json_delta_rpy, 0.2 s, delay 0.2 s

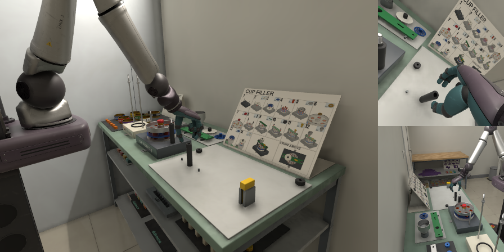R 458 -181 123, 0 0 -100, 98 -22 0, 43, tips 15 18 124, 24 76 125, 6 76 125, -10 41 65, -22 40 59. Base. Camera -37 -737 382, 64 71 -28, 73 -68 -5

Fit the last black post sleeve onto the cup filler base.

{"arm": {"position": {"x": 0.1, "y": 0.1, "z": -0.7}, "middle": {"middle_x": 0.0, "middle_y": -0.9, "middle_z": 0.3}}}
